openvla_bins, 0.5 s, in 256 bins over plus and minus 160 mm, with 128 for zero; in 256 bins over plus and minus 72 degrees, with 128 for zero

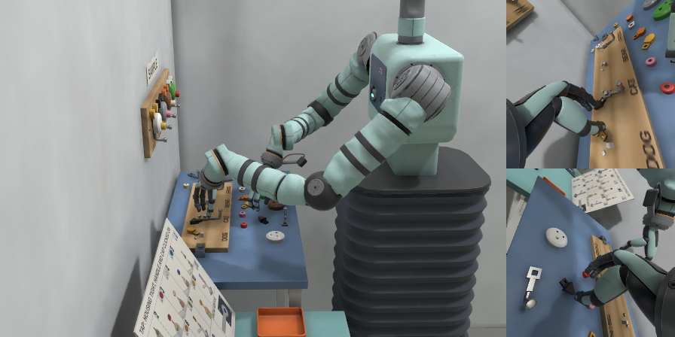R 23 102 1757, -6 91 41, -62 29 -73, 36, tips 13 15 104, 20 63 105, 5 64 105. L -132 115 1679, -5 93 36, 55 32 -77, 30, tips 12 -18 105, 20 -60 105, 5 -60 105. Base. Camera 1639, -1 -93 -37

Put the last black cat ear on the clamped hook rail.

131 136 131 129 126 128 115 128 128 128 128 128 128 128 128 128 159 128 89 129 110 117 98 128 128 128 128 128 128 128 128 128 128 128 128
